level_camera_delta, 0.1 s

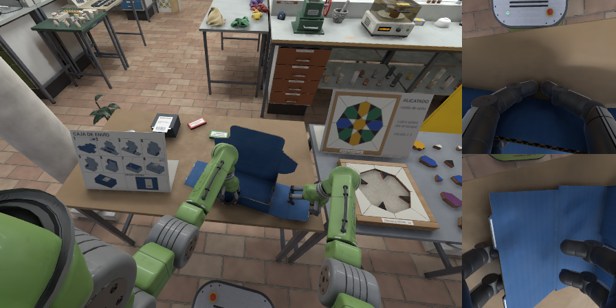R 279 780 355, -31 94 12, -89 -33 32, 44, tips 18 -30 131, 18 30 130, -18 30 130, -18 -30 130. L -11 781 375, 4 99 -16, -97 8 23, 3, tips 18 9 147, 18 -9 146, -18 -10 146, -18 9 146. Base. Camera 802, 0 78 62, 100 0 0

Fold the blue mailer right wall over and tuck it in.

R493473504504500512501i500500500m500500500r500501500 L497513494496500501501t500500500i500500500m500500500r500528508 B500500500
